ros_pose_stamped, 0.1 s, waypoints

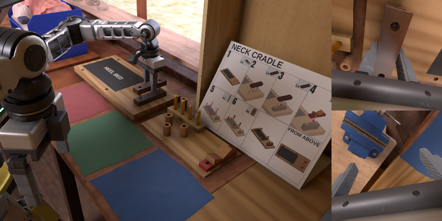R 302 -159 1155, 0 0 -100, 0 100 0, 110. L 394 462 980, 0 0 -100, -67 74 0, 33. Base. Camera 520 -501 1517, -6 83 -56, 100 8 1
right_pose: {position: {x: 0.3024, y: -0.1588, z: 1.1553}, orientation: {x: 0.000, y: -1.000, z: 0.000, w: 0.000}}
right_gripper: {position: 0.1100}
left_pose: {position: {x: 0.3941, y: 0.4623, z: 0.9795}, orientation: {x: -0.360, y: 0.933, z: 0.000, w: 0.001}}
left_gripper: {position: 0.0330}
base: {forward: 0.0000, left: 0.0000, turn_left: 0.000}

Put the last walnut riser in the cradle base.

right_pose: {position: {x: 0.3022, y: -0.1588, z: 1.1554}, orientation: {x: 0.000, y: -1.000, z: 0.000, w: 0.000}}
left_pose: {position: {x: 0.3951, y: 0.4624, z: 0.9711}, orientation: {x: -0.363, y: 0.932, z: -0.001, w: 0.000}}
left_gripper: {position: 0.0009}
